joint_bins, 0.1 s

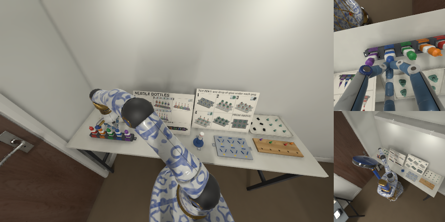R joints -41 45 -1 67 2 68 8, 494 377 910, -2 1 -100, 85 52 -2, 1, tips 0 -6 145, 9 4 145, -8 5 145. Torso joints 482. Base. Camera 18 135 1507, 67 -14 -73, -20 -98 0

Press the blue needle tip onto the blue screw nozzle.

128 128 128 128 128 128 128 0 128 128 128 128 128 128 128 128 128 128 128 128 128
